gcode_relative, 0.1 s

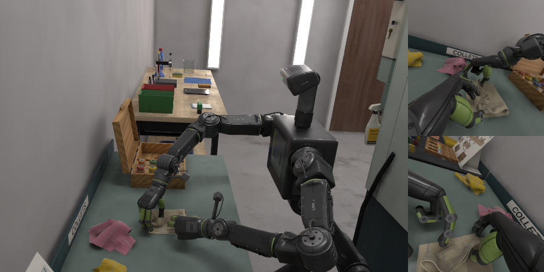R 554 156 27, -10 12 -99, 65 76 2, 38, tips 15 20 124, 24 73 125, 6 74 126, -10 41 66, -22 39 59. L 454 168 48, 12 -84 -53, -99 -10 -7, 32, tips 15 -23 124, 24 -71 125, 6 -71 125, -10 -41 66, -21 -40 59. Base. Camera 484 1286 792, -7 -93 -35, -100 5 7

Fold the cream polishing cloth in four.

T1 G91 G1 X0.7 Y3.8 Z-0.1 A0.6 B0.2 C-0.9 S38.2
T2 G91 G1 X-0.6 Y8.6 Z5.2 A0.5 B0.3 C0.0 S32.9
